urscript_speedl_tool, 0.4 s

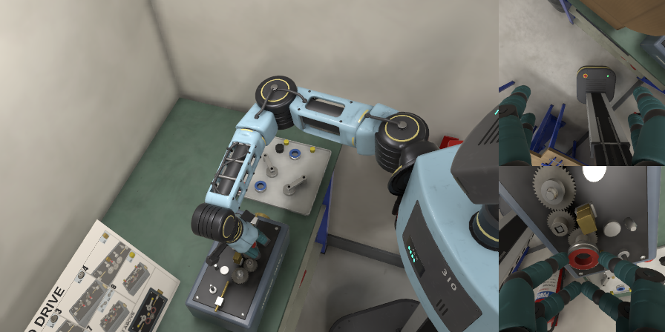R -87 963 458, 27 93 27, -70 0 71, 31, tips 18 -21 131, 19 25 132, -19 6 126, -19 -7 127. L 28 761 54, 0 100 0, -26 0 97, 112, tips 19 66 131, 19 -66 131, -19 -66 131, -19 66 131. Base. Camera 1978, -8 82 57, 100 10 0

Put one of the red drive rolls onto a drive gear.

speedl(in_tool([0.007, -0.001, 0.019, 0.00, 0.00, 0.00]), a=5) # right
rq_move(219) # right
set_thumb([0.000, 0.000, 0.000]) # right
set_index([0.000, 0.000, 0.000]) # right
set_middle([0.000, 0.000, 0.000]) # right
set_ring([0.000, 0.000, 0.000]) # right
speedl(in_tool([0.000, 0.000, 0.000, 0.00, 0.00, 0.00]), a=5) # left
rq_move(0) # left
set_thumb([0.000, 0.000, 0.000]) # left
set_index([0.000, 0.000, 0.000]) # left
set_middle([0.000, 0.000, 0.000]) # left
set_ring([0.000, 0.000, 0.000]) # left
set_base([0.000, 0.000, 0.000])
